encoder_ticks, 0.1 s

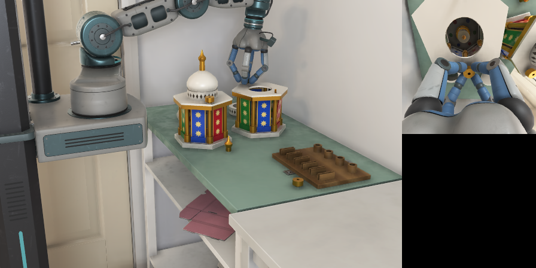R joints -75 78 65 33 -68 89 -82, 568 214 917, -12 3 -99, -83 54 12, 20, tips 0 -19 156, 19 0 157, 0 20 157, -20 0 156. Torso joints 583. Base. Camera -173 -1286 1304, 34 88 -33, 93 -37 -1
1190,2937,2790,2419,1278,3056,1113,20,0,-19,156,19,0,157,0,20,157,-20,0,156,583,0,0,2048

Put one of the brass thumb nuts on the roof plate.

1148,2979,2810,2373,1265,3062,1127,24,0,-22,156,22,0,157,0,23,157,-23,0,156,583,0,0,2048
